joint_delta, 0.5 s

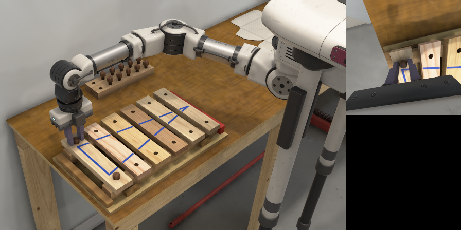R joints -15 94 -91 76 -85 92 -89, 604 486 84, 0 -2 -100, 0 -100 2, 25. Torso joints 615. Base. Camera -292 1008 994, 54 -56 -63, -69 -72 4

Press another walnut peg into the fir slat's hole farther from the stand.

R498509507496508511498507 B500500500
